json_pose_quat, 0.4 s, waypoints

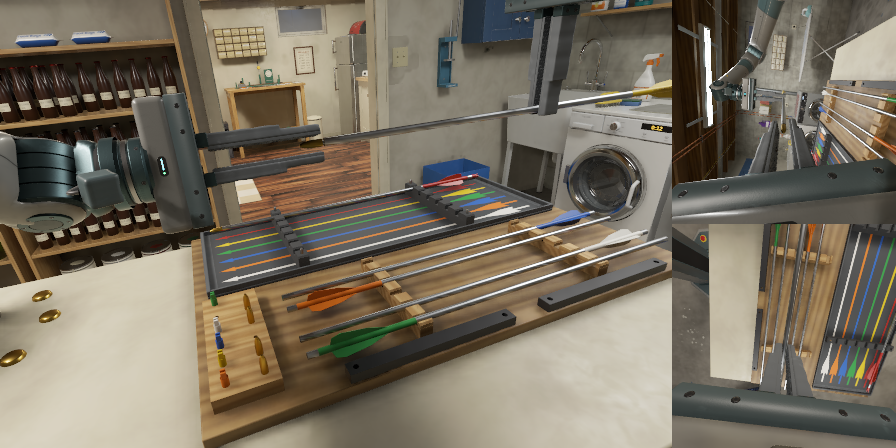R 503 -399 284, -1 0 -100, 98 -22 -1, 8. L 575 -70 279, -21 -98 0, -26 6 -96, 18. Base. Camera 202 128 373, 78 -47 -42, -54 -84 -7
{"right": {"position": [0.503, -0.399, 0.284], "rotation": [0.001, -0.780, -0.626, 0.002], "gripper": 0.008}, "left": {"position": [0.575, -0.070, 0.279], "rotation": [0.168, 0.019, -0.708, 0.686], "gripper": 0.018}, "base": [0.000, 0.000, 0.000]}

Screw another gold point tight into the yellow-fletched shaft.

{"right": {"rotation": [0.002, -0.780, -0.626, 0.002], "gripper": 0.000}, "left": {"position": [0.575, -0.070, 0.280], "rotation": [0.101, -0.051, -0.705, 0.700], "gripper": 0.000}}
